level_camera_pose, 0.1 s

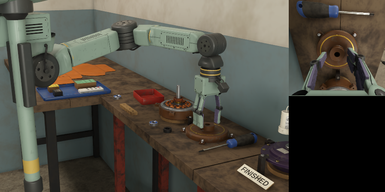R 207 430 1183, 0 100 0, -90 0 -43, 60. Base. Camera 1282, 0 28 96, 100 0 0
R552607546500600500410500457060 B500500500

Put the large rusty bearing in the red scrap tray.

R552598546500600500410500457052
